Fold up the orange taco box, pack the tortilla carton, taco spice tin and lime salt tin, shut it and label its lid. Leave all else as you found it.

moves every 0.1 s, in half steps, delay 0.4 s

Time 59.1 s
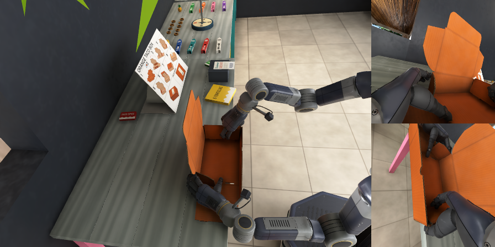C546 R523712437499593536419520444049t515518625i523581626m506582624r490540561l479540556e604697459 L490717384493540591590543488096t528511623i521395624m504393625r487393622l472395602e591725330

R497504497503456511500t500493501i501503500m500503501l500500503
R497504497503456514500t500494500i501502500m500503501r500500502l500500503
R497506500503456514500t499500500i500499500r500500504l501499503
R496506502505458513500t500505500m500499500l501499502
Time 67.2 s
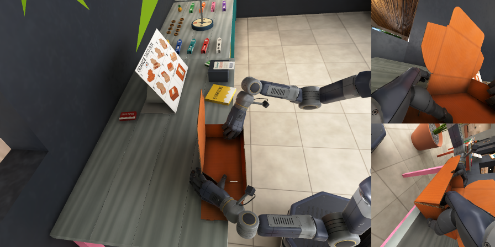C546 R517718441448583521488517402011t515534623i522562623m505559622r489547561l479541552e612700466 L493716387492538592588546489096t527515622i520405627m504393625r487393622l472395602e595726331

R500494500493500502500m500494498 Lt473502497i501500500
R500494500 Li501499499
Lt474502497
Ri499495498 Lt477502497
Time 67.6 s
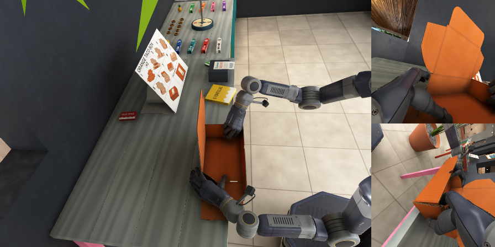C546 R517717440448584517488513402010t516534623i523560623m506558622r489548562l478542551e612700466 L493716387492538592588546488096t527515622i521402627m504393625r487393622l472395602e595726331

R500500500500500500500 Lt475501497i501502501
Li500503501
Lt472500496i500505501
Lt472500496i500504501
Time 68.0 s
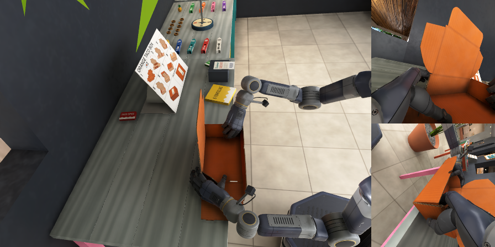C546 R517717440447583517488512401010t516534623i523560623m506558623r489548562l478542551e612701466 L494716387492539592588546488096t526515622i521401626m504393625r487393622l472395602e595726331

Li501504501
Rt502525489i500497499m500495498 Lt472501496i501504501
R503496500t502523490i500498499m500496498 Li501505502
Rt502522491i500499500m500497499 Lt473500496i501505502
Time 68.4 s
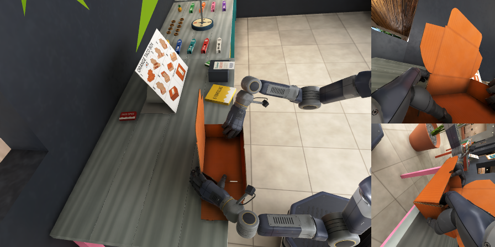C546 R517717441447583518488514402009t516535623i523560623m506558623r489548562l478542551e612700466 L494716387492539592588546488096t525515622i521402626m504393625r487393622l472395602e595726331

Rt502521492 Lt474500497i501504501
R501498501t501512496i500499500m500498499r500499499 Lt475500497i500504501
R501498501499500499500t500501500m500499500r500500501 Li500503500
R500498503t500499500i500501500m500501500r500500501 Lt476499497i500502500
R500500503501500499500t500499500m500501500r500500499 Li500501500
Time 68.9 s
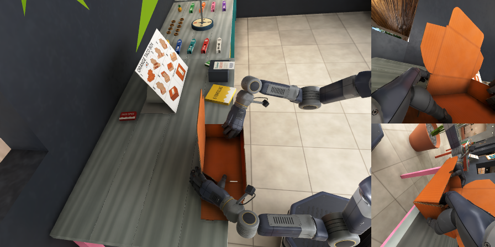C546 R517717441447583518488513402010t516535623i523561623m506558623r489548562l478542551e612701466 L493716387492538592588546489096t525516622i521400626m504393625r487393622l472395602e595726331

R501500501508498500500r500500499 Li501500500
R500498500521498498500t500499499i500500499m500500499 Lt480500498i501499499
R499498499524500498500 Lt481500498
Lt482501498i501499499
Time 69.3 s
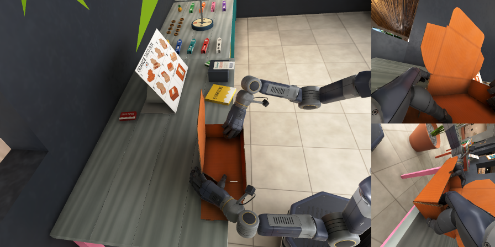C546 R517717441448583518488514402013t516533624i523562624m507560623r489548563l478542551e612700466 L493715387492538592588546489096t525516622i521399626m504393625r487393622l472395602e595726331

R501500501504500498500t499497501i500504501m500504502r501494503l500497507 Lt482501498i501498499
Rt499503500i500502501m499501501r501492504l501497508 Lt483501498i501497499
Rt500513497i499496500m499496499r500495502l501499504 Lt484501498
Rt502524492i499489498m499489496r500499498l500501499 Lt485501498i500497499
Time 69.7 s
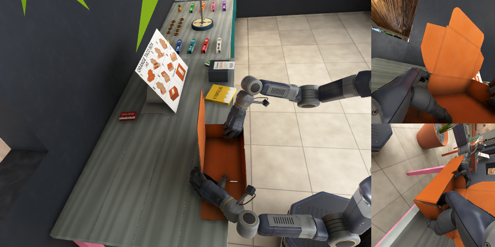C546 R517716441448581528489526404016t516532623i524565624m507561623r489548562l478542551e610698467 L493716387492538592588546489096t526515622i521398625m504393625r487393622l472395602e595726331

Rt503527488i498486496m500487494r500500497l500500497 Lt485502498i500497499
Rt502518493i499492498m500492497r500500497l500500498
Rt502520492i499493498m500492497r500500497l501501498
Rt503523490i499493498m499491497l501501498 Lt484503498
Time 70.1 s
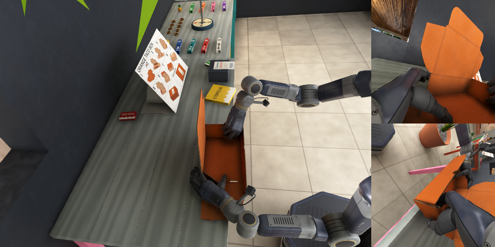C546 R517716441449581529489528404015t516535623i523567625m506563624r490541566l479539558e610698467 L493716387492539592588547488096t528514622i521396625m504393625r487393622l472395602e595726331

Rt503526488i499491497m499490496r500500497l500501498 Li500501500
Rt503527487r500500497l500500498
R501498499497500500500t503529487i499490497m500488495r500500497l500500498
R501498499493500502500t503529486m500489495r500500497l500501498
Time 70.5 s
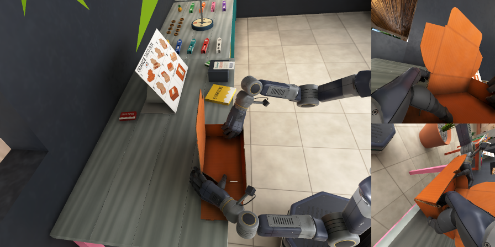C546 R517716441449581530489528405007t516538622i523561624m506558623r490543563l479540555e610698467 L494716387492539592588547488096t528514622i521393624m504393625r487393622l472395602e595726331

R501498499489500503500r500501498
R501498499485500502500i499492497m499489494r500500498
R501496501482500502500
R501496501480500504500r500499499 Lt484504498
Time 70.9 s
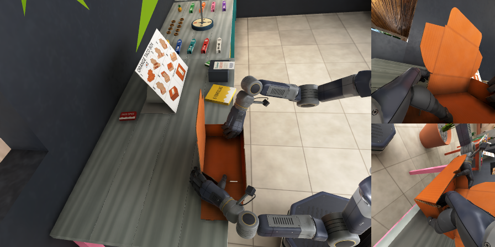C546 R517716441449581529489528405005t516538623i523559624m506557624r490544561l479541552e610698467 L494716387492539592587547487096t528514622i521395624m504393625r487393622l472395602e595726331

R501498501483500503500t502530485i499494498m499491495
R501498501489502500500
hold
R501500501494500500500i500495498
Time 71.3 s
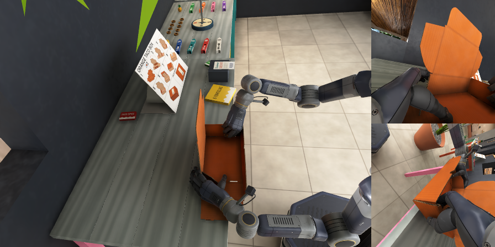C546 R517715441448583522489519402004t516537623i523557623m507555623r489546559l478542551e611699467 L494716387492539592587547487096t528514622i521394624m504393625r487393622l472395602e595726331

Rt502532484
hold
Rt501531484r500499499
R501506499t500527488i499497499m499493497
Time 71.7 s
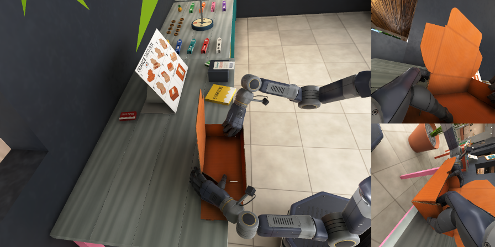C546 R517715441448584517488513401005t517536624i522557623m507555623r489546559l478542551e612700466 L493716387492539592587547487096t529514622i521394624m504393625r487393622l472395602e595726331

R501512499499500501500t500524489i499499499m499494497
R501520499t499523490m499495498 Lt483505497
R500528500499500499500t499522490i501500500r501499499 Lt484505497
R503532500t501521492i500496499m500494497
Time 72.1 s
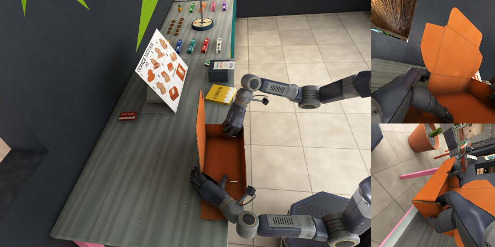C546 R517715441448584516489512401004t517537623i523557623m507555623r489546558l478542551e612700467 L493716387492539592587547487096t529514622i521394624m504393625r487393622l472395602e595726331

Rt501520492m500495497r501499499 Lt484506497
Ri499497499m500496498
Rr501499499 Lt484507497
Rt501520492
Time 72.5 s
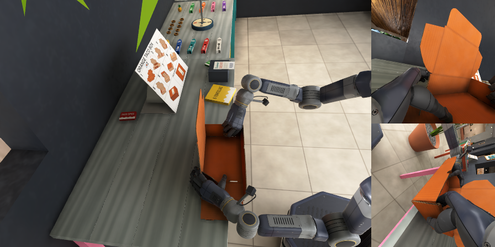C546 R517715441447583517488513402005t517536624i523557623m506555623r489545557l478542551e612700466 L494716387492539592587547488096t528513622i521394624m504393625r487393622l472395602e595726331

R501530501500500500500t500517494i500501500m500498499 Lt484507496
R503530500504500498500t500515495m500499500r501499499 Lt483507496
R503532500507500498500t500513496i500502501m500500501 Lt483508496
R503530500507500498500t500512497i500502501 Lt484508496
R506530500504500498500t500511497m499500500 Lt485507496
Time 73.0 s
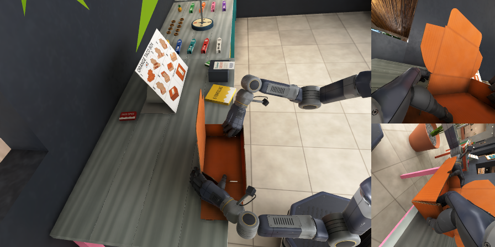C546 R517716441447583518488513402005t517535624i522556623m506554622r489545557l478542551e612700466 L494716387492539592587547488096t528514622i521394624m504393625r487393622l472395602e595726331

R504528501501500499500t500510497i500501500
Li500501501
Ri500501500m501500500 Lt484507497
Rt501510497 Lt484506497
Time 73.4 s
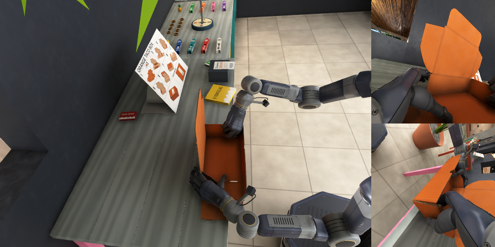C546 R517716441448582523488520403007t516535624i523558624m506555624r489544554l478542551e611699466 L494716387492539592587547488096t528514622i521394624m504393625r487393622l472395602e595726331

Lt483505497
hold
Lt482504498i500503501
R503520503496500499500 Lt482504498
R504514504486498501500 Lt481503498i500503501
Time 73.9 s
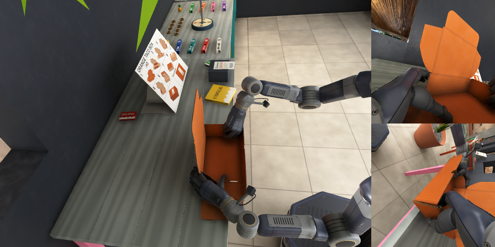C546 R517717441448582525487521403009t515534624i523560624m506556624r489543554l478542551e611700466 L493716387491539592587547488096t528514622i521393624m504393625r487393622l472395602e595726331

R505506507479498502500t501510497 Lt481502498i500503501
R503500508477500501500 Lt480501498
R503498508482500502500
R502500510489502503500
hold
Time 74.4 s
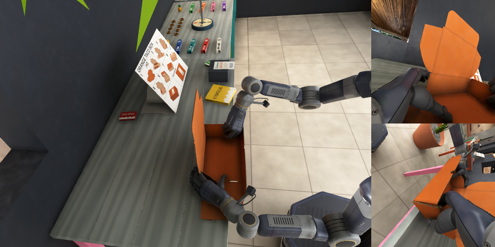C546 R517717440448583521488517402010t515533624i523560624m507557624r489544554l478542551e612700466 L493716387492539592587547488096t528513622i521394624m504393625r487393622l472395602e595726331

hold
R502504507497500500500 Lt481502498i501504501
Li501505501
Li501505501
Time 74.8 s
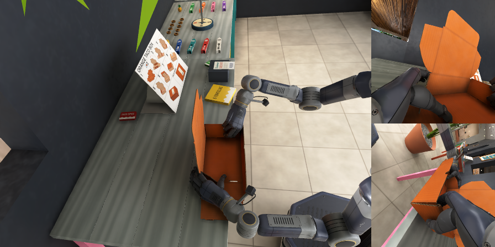C546 R518715440447584512488507401013t516532625i523561624m507558625r490544556l478542551e613701466 L494716387492539592588547488096t528513622i521394624m504393625r487393622l472395602e595726331

Rt500514496i500498500m499495498r500499501 Lt481503498i500507502
Rt501524491i499493498m499490495l500500501 Lt480503498i500508503
Rt502532485i499488496m499486493 Li500508503
R502506504t503532485i499490496 Lt480502498i501507502
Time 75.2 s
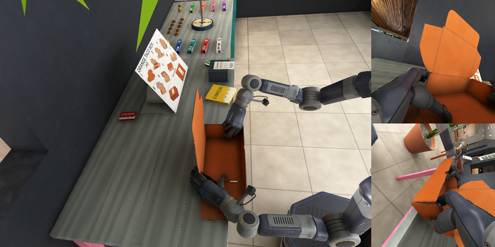C546 R518715441447584512488506401012t516533625i523561624m507558625r490544556l478542551e613701466 L494716387492539592588547488096t528513622i521396624m504393625r487393622l472395602e595726331

Rt502534484m499490495r500499500l501500499 Lt480501498i501508502
R501510501504500498500
R501516501510500498500i499495498 Lt480501498i501506501
R501518501511500497500i499494498
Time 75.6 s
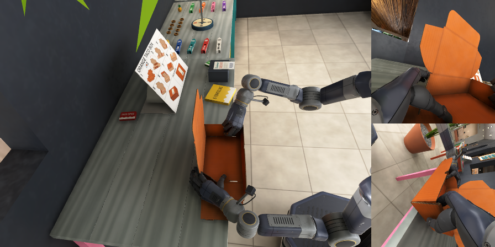C546 R518715441447584512488506401004t516535624i522554623m507554623r490544556l478542552e613701466 L493716387491539592588547489096t527514622i520396625m504393625r487393622l472395602e595726331

R501522499513500495500t502532484m499489494 Li501504501
R501526499514500497500
R501528499514500497500t504532485i499491497m499489495 Lt480502498i501501500
R501532499515500495500 Li501500500
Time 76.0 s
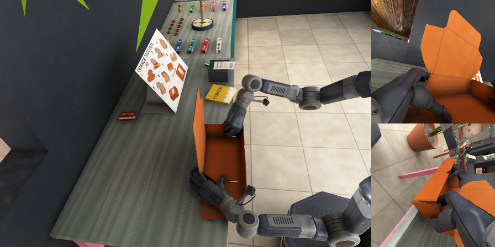C546 R518715441447583517488512402003t516537624i522555623m506554623r490544555l478542551e613701466 L493716387491538592588547489096t526514622i521398625m504393625r487393622l472395602e595726331

R501532499514500494500 Li501499500
R500532500 Lt480502497i501499499
Li501498499
Li501498499
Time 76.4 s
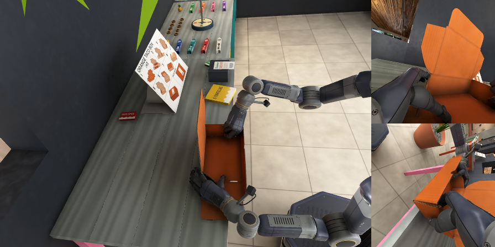C546 R518716441447581525487522403004t515536624i522555623m506554623r490543556l478542551e612700466 L493716387491538592587547489096t525513622i521399626m504393625r487393622l472395602e595726331

hold
Li502497499
hold
Rt504531485i499493497m499490496 Lt479502497i502497499
R500532503t504529487i499494498m499492497 Lt483503497i501497499
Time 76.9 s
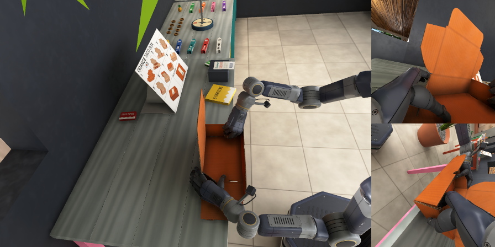C546 R518717441447580529487526404004t515535624i522555623m506554623r490543556l478542551e611700466 L494716387491539592588547489096t525512622i521397625m504393625r487393622l472395602e595726331

R500536503t504528488i499495498 Lt484503497
R500538503t504527489m500493497 Lt485504497
R499540501t504526489i500496498m500494497 Lt486504497
R499542501t504525490i500496499 Lt487504497
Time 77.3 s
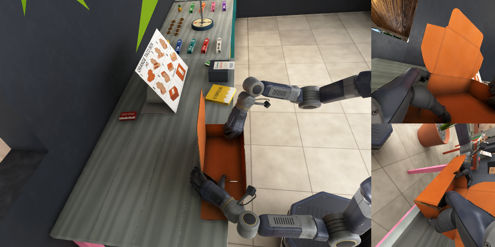C546 R518717441448580529488526404004t514535624i522555623m506553622r490543556l478542551e611700466 L494716387492539592588547488096t525511623i521395625m504393625r487393622l472395602e595726331

R500544503501500496500i500497499
Rt504525490m500495498
hold
Rt505524491
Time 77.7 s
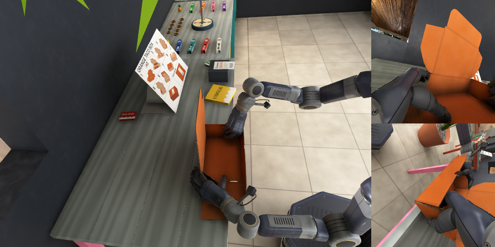C546 R518718441448580529488526404005t513534624i522555622m506553622r490544555l478542551e611700466 L494716387492539592587547488096t526511622i522393624m504393625r487393622l472395602e595726331

R497542503 Li500501500
hold
Lt486505497
Rt503518494i500498499m500496498
R497536503t501506499i500499500m500499500
R497530503t500499500i500501500m500501500
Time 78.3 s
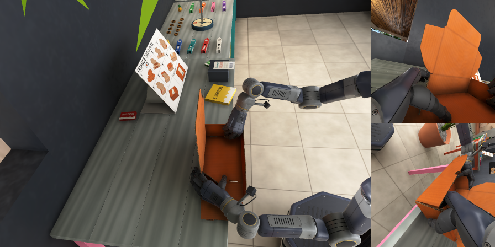C546 R518718441448581529488527404005t513534624i522555623m506553623r490544555l478542551e611699466 L494716387492539592587547488096t526511622i521393624m504393625r487393622l472395602e595726331

R497524503
R496518504
R496512504499502501500t501500500i500501500m500502500 Lt485504498
R496506504t501497499i500504500m500505500
R496500504499502499500i500505500m500505500
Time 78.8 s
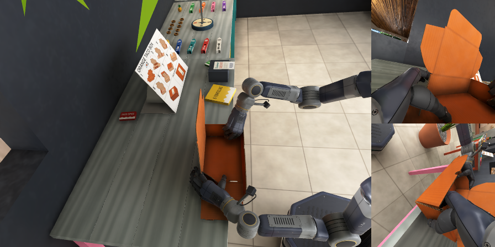C546 R518718441449581529489527404007t512532624i522556623m506554623r490544556l478542551e610699466 L494716387491539592587547488096t526512622i521395624m504393625r487393622l472395602e595726331

R496492504497504492500t501496500i500505501m500505501l500500501
R496484504494506480500t502497501i501507502m500504502r500498505l500499503 Li500497499
R497478503490508472500t502499501i501508502m500504502r500497507l501497504
R500484503492506482500t501501500i501507501m500503501r500499504l500499504 Lt484504498i500497499
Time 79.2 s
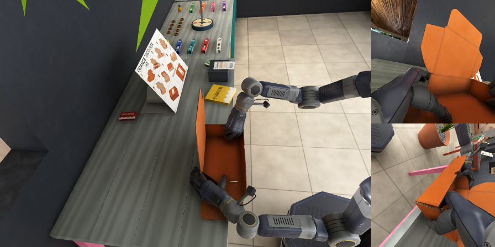C546 R518718441450582528489526404012t513530624i522558623m506556623r490544556l478542551e610699466 L493716387492539592587547488096t527513622i521396625m504393625r487393622l472395602e595726331

Ri501502501m500502501r500500502l500499502
Ri500497500r500500502l500500502 Li501500500
Rt500503500i500496500r500499504l501499504 Lt484504497
Rt500501500i500499499m500499499
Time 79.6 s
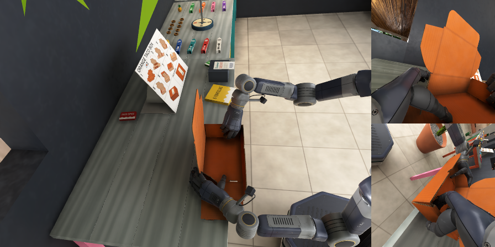C546 R518715441463589526489523403024t514526624i523568625m506564625r490541560l478540553e604693465 L493716387492539592587547488096t528513622i521394624m504393625r487393622l472395602e595726331

Rt501508498i500496499m500495498l501500502 Li502502501
Rt502518494i499490497m499490496r500500498l500501498 Lt484505497
Rt503528489i498485496m499485494r500500497l501500497 Li502503501
Rt503526488i498486496m499486494l501500497
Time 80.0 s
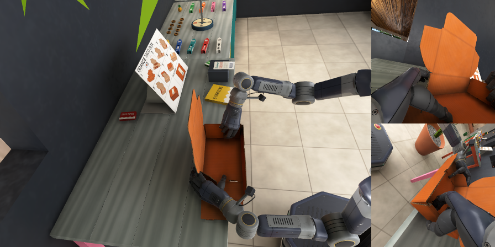C546 R518714441465591525488522403025t515528624i524569626m506567626r490541563l478539556e603692465 L493716386492539592588547488096t528513622i520392623m504393625r487393622l472395602e595726331

Rt503527488m500490496r500500497l501501498
Rt503527487r500500497l500500498
Rt502528487m500492497r500500497l500500498
R500500497499500499500i499493498m499490496r500501497l500500498 Lt484505497
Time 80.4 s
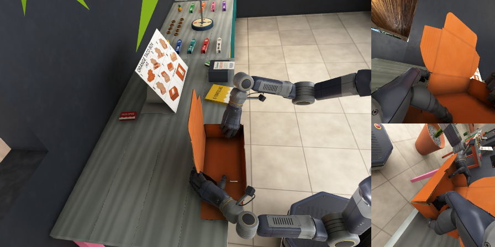C546 R518715441465590525488522403010t516535622i523561623m506559623r490541564l479539557e603692465 L493716387492539592588547488096t528513622i521393624m504393625r487393622l472395602e595726331

Ri499492498l500501498
R501502496497500500500r500501497l500501498 Lt484506497i501502501
R500500497496500502500
R500500497490500502500
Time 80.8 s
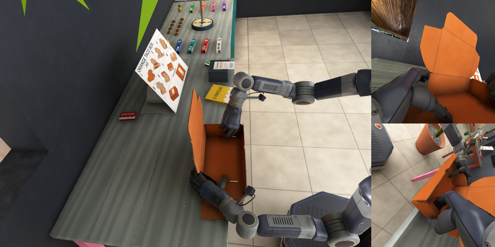C546 R518715442465590525488523403005t516538622i522558623m506557623r490542561l479539554e603692465 L493716387492539592588547488096t528513622i521394624m504393625r487393622l472395602e595726331

R500498497486500503500r500500498l500501499
R500498497485500502500e507502507 Li500503501
R500498497486500503500
R500498497490500502500 Lt484506497
